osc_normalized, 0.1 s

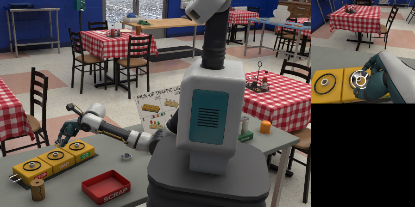R 607 -287 135, 45 36 -82, 62 -79 0, 29, tips 14 15 124, 14 74 125, 6 45 63, -10 43 55, -22 42 51. Base. Camera -22 951 854, 16 -92 -37, -98 -19 4

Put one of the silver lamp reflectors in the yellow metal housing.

[0.043, -0.009, -0.061, 0.000, 0.000, 0.000, 0.71, 0.000, 0.000, 0.000, 0.000, 0.000, 0.000, 0.000, 0.000, 0.000, 0.000, 0.000, 0.000, 0.000, 0.000, 0.000, 0.000, 0.000, 0.000]
